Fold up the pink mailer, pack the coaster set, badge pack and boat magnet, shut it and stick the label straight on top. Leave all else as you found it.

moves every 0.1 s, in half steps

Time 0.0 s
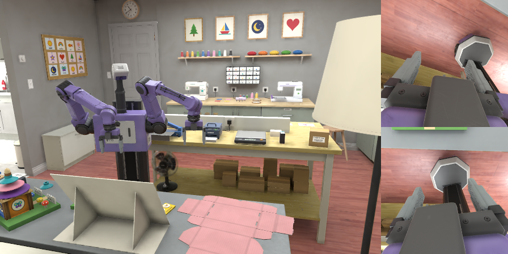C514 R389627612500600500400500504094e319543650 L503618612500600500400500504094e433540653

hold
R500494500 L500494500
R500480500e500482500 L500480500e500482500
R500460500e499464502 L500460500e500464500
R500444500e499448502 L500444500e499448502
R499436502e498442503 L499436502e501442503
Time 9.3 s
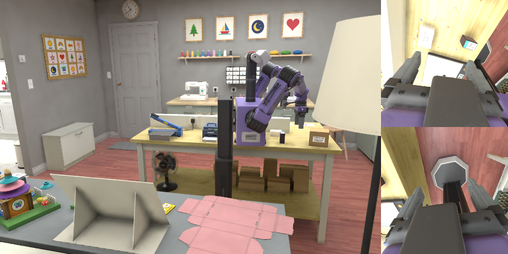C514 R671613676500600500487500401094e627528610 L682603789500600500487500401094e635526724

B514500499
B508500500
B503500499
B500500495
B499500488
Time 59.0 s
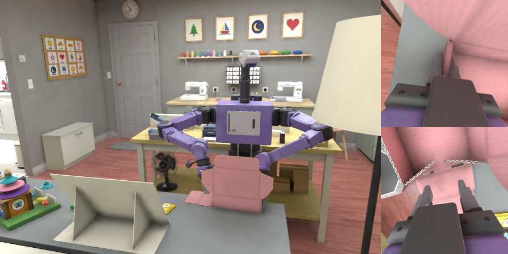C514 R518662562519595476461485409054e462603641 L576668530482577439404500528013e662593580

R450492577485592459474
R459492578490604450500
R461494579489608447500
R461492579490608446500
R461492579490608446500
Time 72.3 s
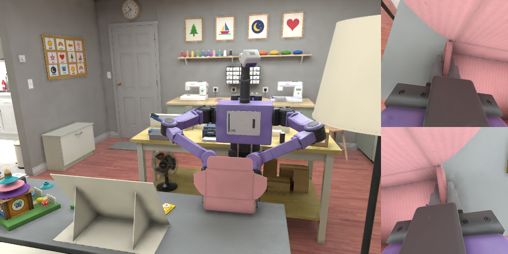C514 R512666537488576436402500518013e467598632 L566666527488575435402501518013e652594577

R413498439499480502500 L418498482502480501500
R416508441499484502500 L421508481502482501500e402522501
R421514449500488500500 L423516481502486501500
R442514464497492501500 L443516487
R467508481497498501531 L466510494500496500531
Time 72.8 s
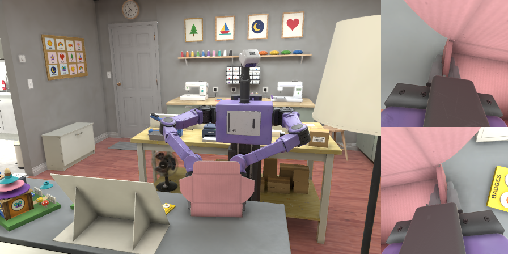C514 R498667528496576435400500507013e465597634 L552667523496576435400501508018e633597577

L487506499
R497496498 L497498501
R501460510 L503460511
R504416521500500500500 L506416522e529458494
R506380525 L506380522499500502500e532444493
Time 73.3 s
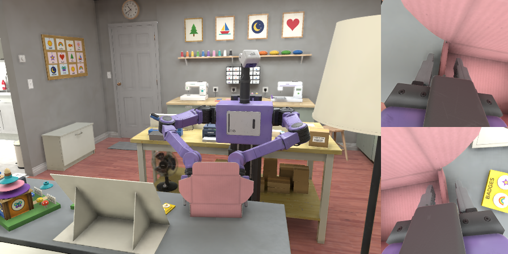C514 R497660528495575434400500508044e464595636 L552661525496576435400501508044e632595577

R505374519e480450526 L506374517e527440497
R504404509 L503406506e519454499
L502448501
hold
hold
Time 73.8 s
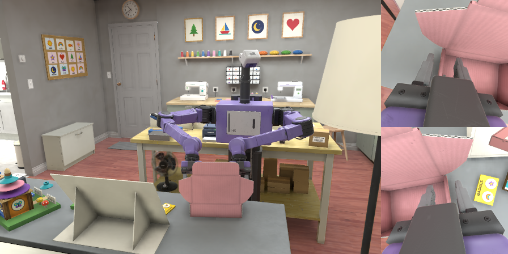C514 R498646530495575434400500508044e461588639 L552646526495576435400500508044e636587577

L500498500
hold
hold
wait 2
L501500503
hold
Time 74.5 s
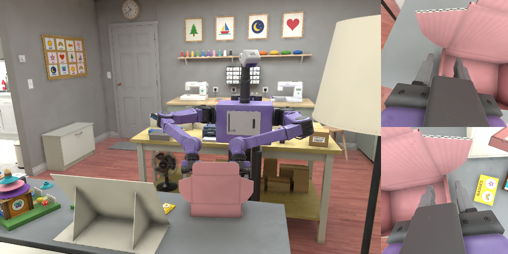C514 R498646530495575434400500508044e461588639 L552646526495576435400500508044e636587577

hold
hold
hold
R528498535509502493460 L524498537512508503460
R558498571518504490460 L548498572525516505460e585492501
R585496601525504485470 L568496605536522510464e617494506
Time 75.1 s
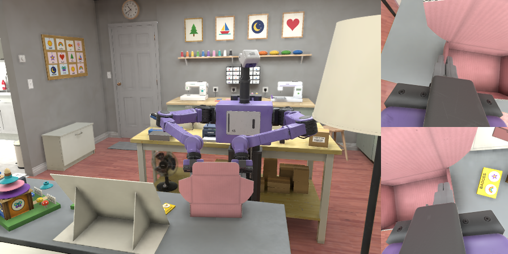C514 R502646536497579438400503509000e461587640 L556646532491580441401498512000e641586576

R595496614528504484500e491482516 L579494618541524510500e628498515
R596498617529506482500e492484514 L580494624543526509500e627496524
R593500617530506480500e496486511 L578494624543526509500e622500530
R595498618530506480500e499482506 L578494624543526509500e621502539
R597496619532506482500e502480501 L575494621542524508500e612506542
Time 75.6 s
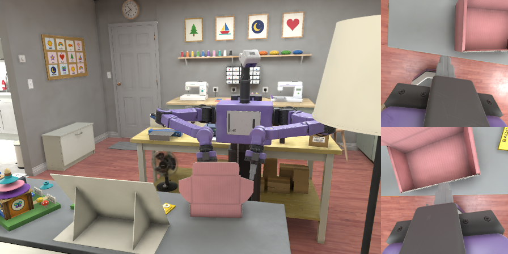C514 R521645559505589454402513514000e459584643 L571645556477592467405486527000e665586581

R599496620532506482500e504478498 L557496589531518507500
R593496615529504482500e505484496 L531498553
R564498584521504487500 L512500523
R536500549514502492500
hold
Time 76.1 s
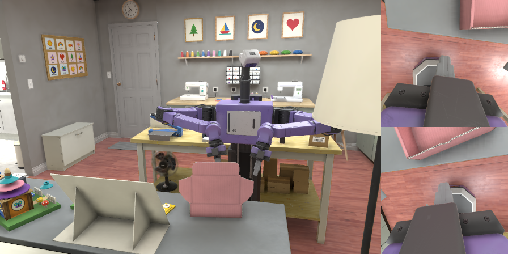C514 R534644576512594467404520520000e460581642 L577644565473594479407480531000e675587585

hold
hold
hold
B500500499
B500500495
B500500488
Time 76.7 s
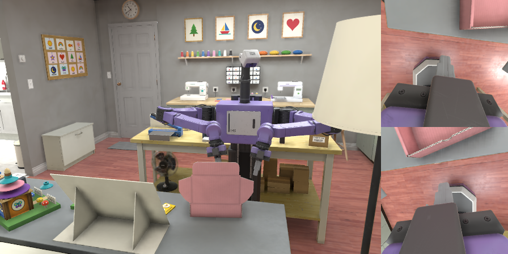C514 R535644576513594468404520520000e460581643 L576644565473594479407480531000e674587585

B500500479
B500500470
R497500501 L497500501 B500500462
B500500454
B500500447
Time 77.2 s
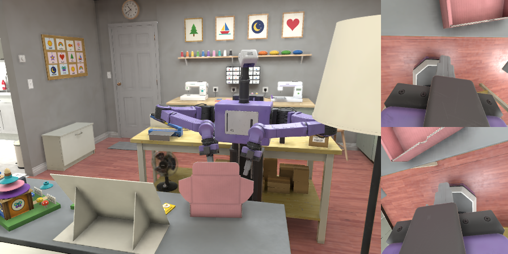C514 R523644583509594467407520531000e456581658 L563644567471594482411480542000e662587575

R499500502 B500500441
B500500435
R499500502 L497498501 B500500429
B500500425
R499500502 B500500421
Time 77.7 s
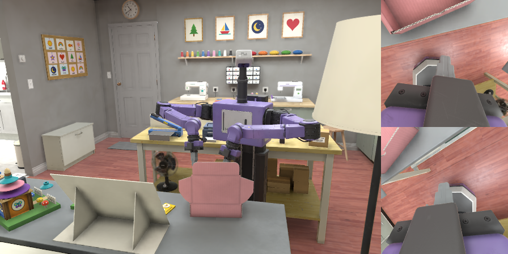C514 R500644602501594466417520553000e454581690 L535644576468594490424480562000e634587559

B500500419
B500500416
B500500416
B500500415
B500500416
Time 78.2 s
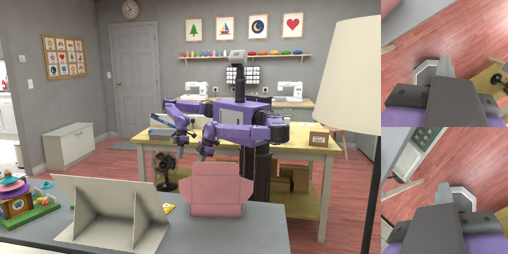C514 R480645631490594467437520575000e463581729 L505644596466594500446480582000e594586550

B500500418
B500500421
B500500425
B500500429
B500500435
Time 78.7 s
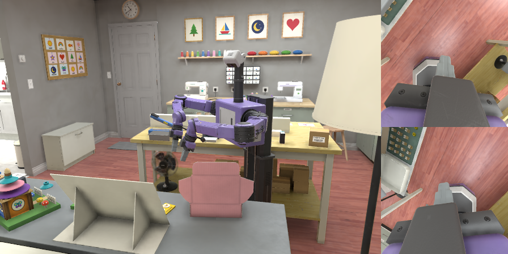C514 R470645663481594471461520590000e482581762 L484644622468594510472481594000e557586553

B500500440
B500500447
L501500498 B500500454
B500500462
B500500470
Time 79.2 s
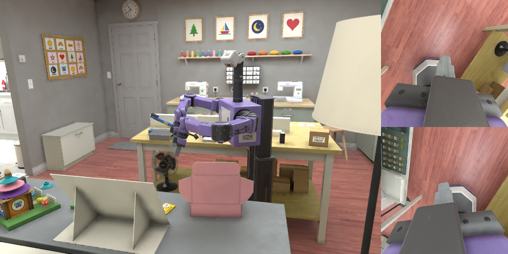C514 R468644685476594475479520596000e498581780 L475644642470594516490481598000e533586561

R499500497 L501500498 B500500479
B500500488
R500500496 L502500497 B501500496
B508500500
B520500501
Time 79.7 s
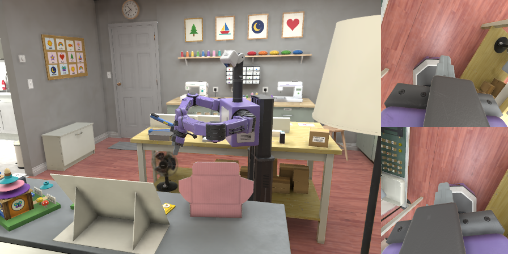C514 R468644690475594476483520597000e501581783 L473644647470594517494481598000e527587563

L496502500501500498500 B534500500
B545500500
B554500500
B561500501
B565500501
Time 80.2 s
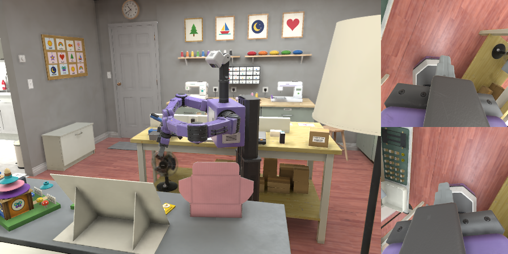C514 R443644687475594476483520597000e477581780 L448644644471594517494480598000e503587560

B565500500
B563500500
B559500500
B552500500
B542500500
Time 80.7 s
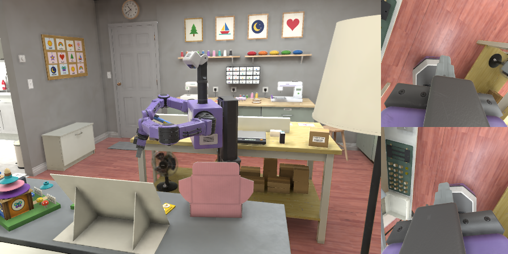C514 R411645683476594476483520597000e445581776 L416645640471594517494480598000e471587556

B530500500
B518500500
B506500502
B500500507
B499500515
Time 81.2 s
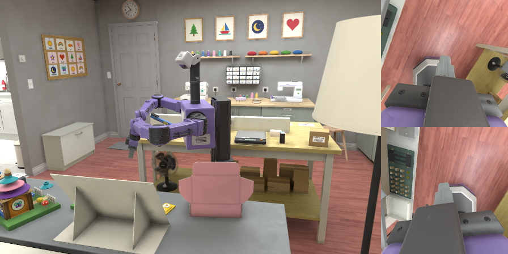C514 R403645681476594476482520596000e436581775 L408644638471594517493480598000e463587555

B500500525
L498502496 B500500535
B500500543
R501498498 B500500550
B500500557
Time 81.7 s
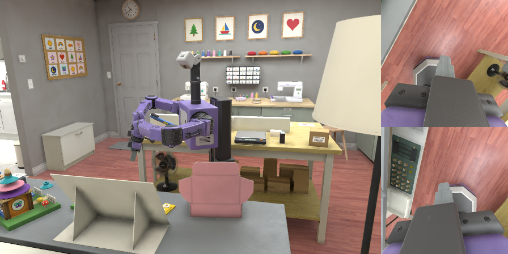C514 R403645665479594473470520593000e423581763 L414644623469594513481480596000e480587548

R501498498 L501500498 B500500564
R499500497 B500500570
B500500575
R501500498500498500500 B500500579
L503498499 B500500581
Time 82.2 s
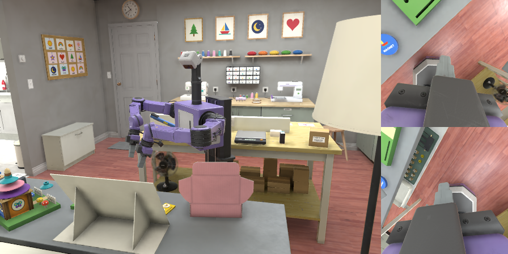C514 R409644635487594469446520582000e403581734 L431644597467594505456480588000e514587542

B500500583
B500500584
B500500584
B500500582
B500500579
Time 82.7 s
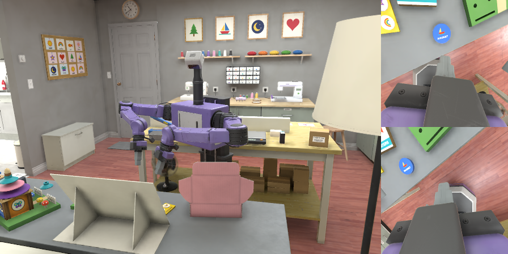C514 R426645603497594466424520561000e390581696 L458644574467594494432480570000e555587547

B500500576
B500500572
B500500566
B500500559
L499500502 B500500553
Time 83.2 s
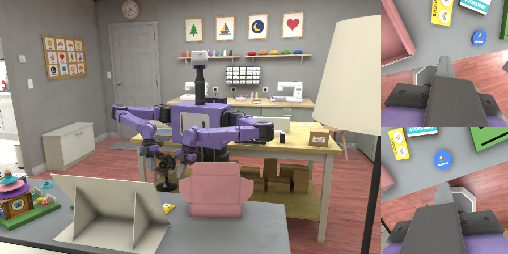C514 R447644582506594466410520540000e389581663 L486644562469594486416480551000e586587560

B500500545
B500500537
R499500502 L497500501 B500500528
B500500519
R496500502500502500500 B500500510
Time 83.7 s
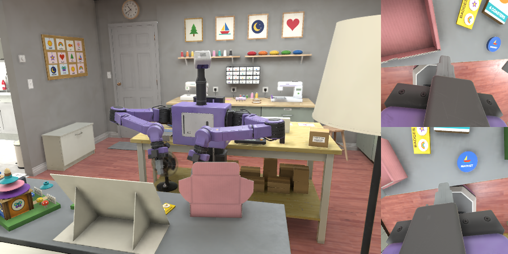C514 R459644574510594467406520528000e391581646 L500644558471594482410480540000e599587569

L497500501
hold
hold
hold
R495500497 L495500497
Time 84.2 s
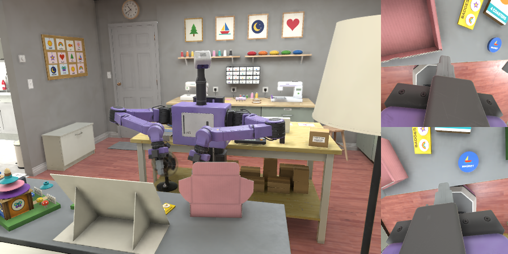C514 R460644573510594467406520528000e391581646 L500644558471594482410480539000e600586570

R464502474499506502500 L464502474499504502500
R429506447497512501500 L427504450497510501500
R400510425496518502500e495512509 L399508431497514501500e405512468
R386514414496520502500e494518506 L383508422497516501500e392518471
R381520414496520502500e498522499 L379508418496516502500e384522476
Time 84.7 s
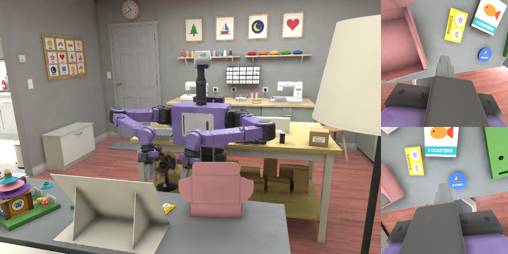C514 R444646562506594465409519537000e391582647 L485646548470594483413480546000e587588565

R385528416495520501500e501522494 L379508418495516504500e380524483
R397550426495520501500e504528486 L381516419495516504500e378528491
R415564439495520501500e506532482 L383528422495516504500e381534502
R443556459496514502500 L395550429495516504500e386542509
L413566442495516504500e399550515
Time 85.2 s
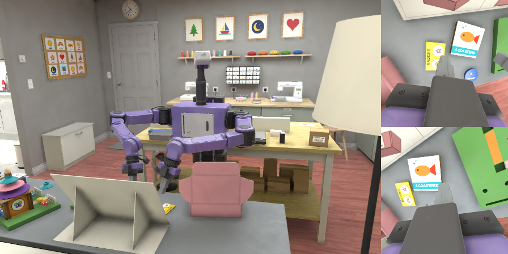C514 R427656549501593463414520547000e391587645 L462651532467593485419480555000e563593564

R489514491 L445556463496512502500
L472534481
L491514492
hold
hold
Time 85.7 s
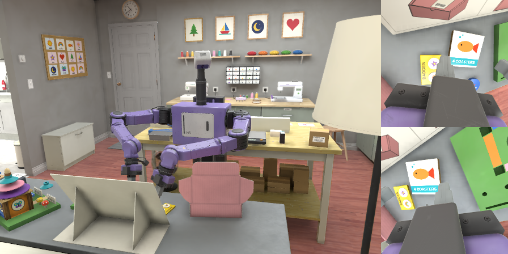C514 R426657549500593462414519547000e392588644 L457657529465593485422480559000e555598566

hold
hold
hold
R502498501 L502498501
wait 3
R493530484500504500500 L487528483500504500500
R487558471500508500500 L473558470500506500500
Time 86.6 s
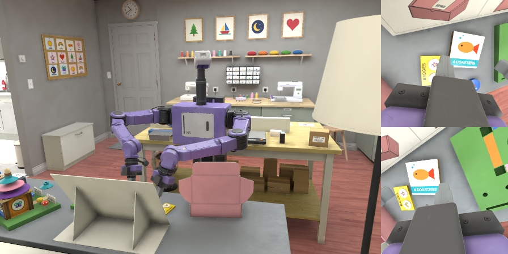C514 R426658548500592462415519548000e392588644 L457658528465593485422480559000e555598566

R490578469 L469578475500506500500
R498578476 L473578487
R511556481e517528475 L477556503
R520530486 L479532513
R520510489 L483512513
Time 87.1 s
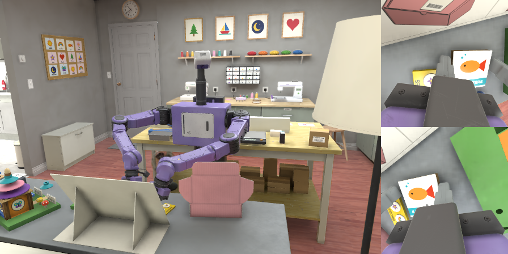C514 R427670543499593462416519550000e395593638 L451670527465593486423480561000e546604570

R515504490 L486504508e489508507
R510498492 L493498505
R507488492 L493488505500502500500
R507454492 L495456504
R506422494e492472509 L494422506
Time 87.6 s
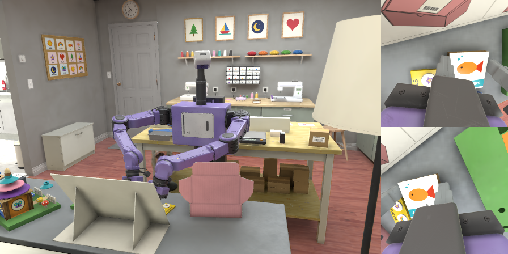C514 R427667542498593463416518550000e396593637 L451667526466593485423481561000e545604570

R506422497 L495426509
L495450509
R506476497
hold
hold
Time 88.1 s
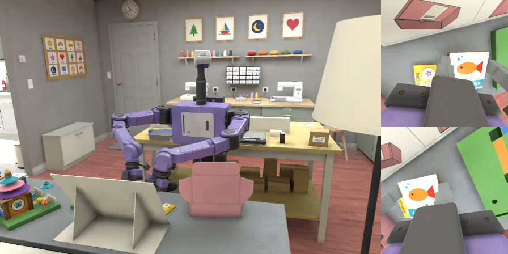C514 R428660543498593463416518550000e395589638 L451659526466593485423481561000e546599569

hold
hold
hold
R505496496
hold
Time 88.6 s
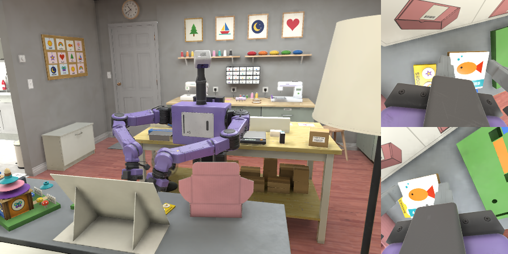C514 R428660543498593463416518550000e395589638 L451659526466593485423481561000e546599569

R506488497497492498500 L494492510502494501500e500502500
R509476496497480498500 L495480513502482501500e501496498
R521456500498476499500 L507460520501478503500e520482489
R540436507499478497500 L529438529501480503500
R562426513499482497500 L551426535501484503500
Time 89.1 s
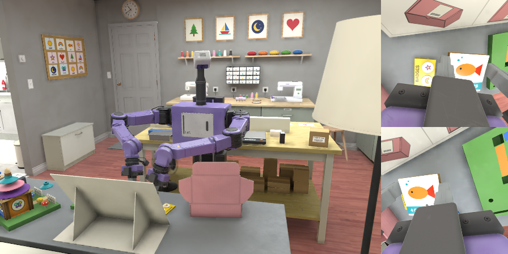C514 R430653543502593463411518541000e395588639 L453653528468593480416482552000e549597567

R580426514498484496500 L568426535502488504500
R592438510499484497500 L581440531503488502500e594464481
R603456502499484497500 L593458524503488502500e600472487
R611474493499482497500 L601474518503486502500e605482492
R621486487499482497500 L610488511503486502500e612490499
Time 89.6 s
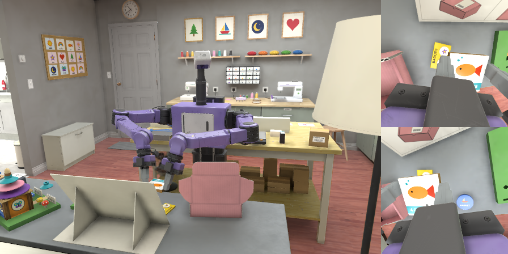C514 R447644545505593463407518532000e398583635 L471644532470593477412482543000e568589564

R625494485498482496500 L613494508503486502500e611494505
R627498484498482496500 L614500507503486502500e611496512
R626500483498482496500 L614502507503486502500e612496519
R626500483498482496500 L615502505503484502500e610498525
R626500483498482496500e566506443 L615500505503484502500e605500531
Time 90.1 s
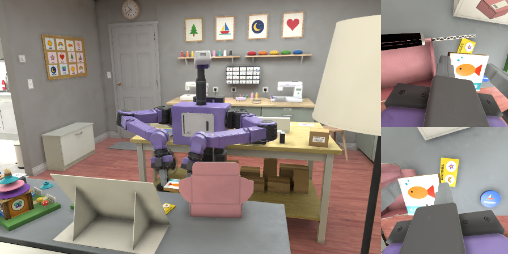C514 R469644541509593464404518521000e408582625 L495644531472593474407481533000e589588566

R628500483498482496500e569506445 L615500505502484501500e604502540
R627500484498482496500e575508447 L615502505502486501500
R627500484498482496500e578508451 L614502504503486502500
R627500484498482496500e580510454 L613502506502486504500
R627500484498482496500e586514456 L613502506502484504500
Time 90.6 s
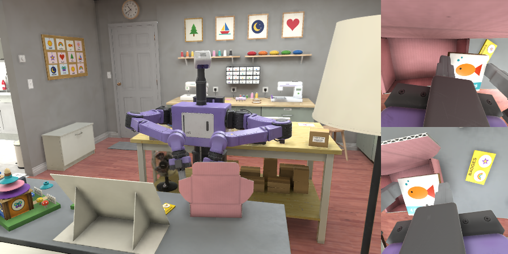C514 R492645538513593466402518511000e422583615 L519645531475592471404481523000e609589574

R629500485498482496500e592514459 L613502506502484501500
R629500485499482497500e595514465 L614502504502484501500
R606500490498484496500e579510472 L590500504502488501500
R573498494e548510486 L555500505
hold
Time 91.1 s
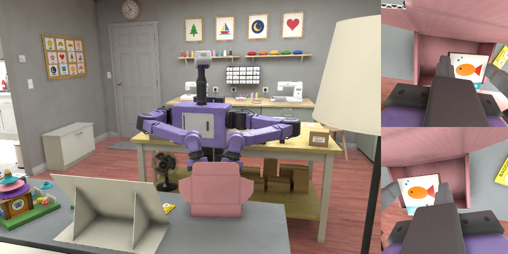C514 R511645536516593467402517501000e438585608 L538645531478593469403482514000e624590586

hold
hold
hold
R512502500 L492502502
R510524487 L492524490
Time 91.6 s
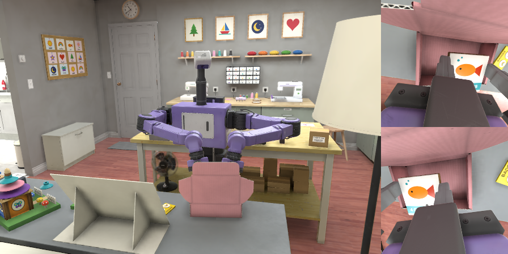C514 R511646535517593467402518501000e438585608 L539645531479593469403482513000e625590587

R508550475 L490550478
R507574469 L490574473
R509588473e528554496 L490590478
R510596483e522558499 L491596488
R509594493e520558498 L490596497
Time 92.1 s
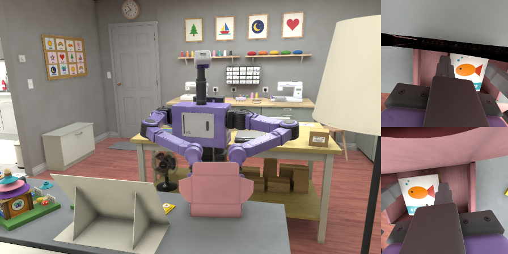C514 R511661530517593467402518501000e443593607 L539661526479593469403482513000e622592584

R509576501 L489576503
R509550501 L491550504
L491524504
R508508502 L493508505
R498500503 L501500505
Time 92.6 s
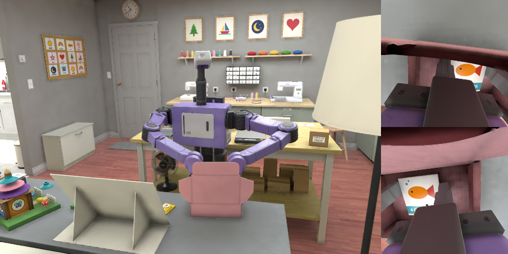C514 R511669530517593467402518501000e445598607 L539669526479593469403482513000e620595583

R489498503 L510498503
R487498502 L512498503
hold
L506498501
hold
